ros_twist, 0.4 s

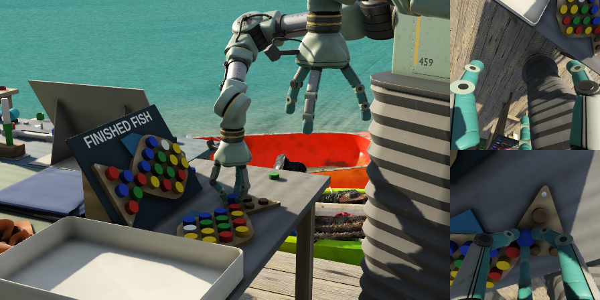R 357 -406 37, 0 0 -100, -89 46 0, 23, tips 0 -19 146, 17 10 146, -17 10 146. L 453 -7 340, 0 0 -100, 0 -100 0, 142, tips 0 82 147, 71 -41 147, -71 -41 147. Base. Camera 1198 739 601, -56 -78 -30, -81 58 -1

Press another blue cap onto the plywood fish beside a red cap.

right_twist: {linear: {x: -0.003, y: 0.002, z: -0.054}, angular: {x: 0.00, y: 0.00, z: 0.00}}
right_gripper: {position: 0.008}
right_thumb: {thumb_x: 0.000, thumb_y: 0.000, thumb_z: 0.000}
right_index: {index_x: 0.000, index_y: 0.000, index_z: 0.000}
right_middle: {middle_x: 0.000, middle_y: 0.000, middle_z: 0.000}
left_twist: {linear: {x: -0.002, y: 0.002, z: 0.001}, angular: {x: 0.00, y: 0.00, z: 0.00}}
left_gripper: {position: 0.142}
left_thumb: {thumb_x: 0.000, thumb_y: 0.000, thumb_z: 0.000}
left_index: {index_x: 0.000, index_y: 0.000, index_z: 0.000}
left_middle: {middle_x: 0.000, middle_y: 0.000, middle_z: 0.000}
cmd_vel: {linear: {x: 0.000, y: 0.000}, angular: {z: -0.002}}
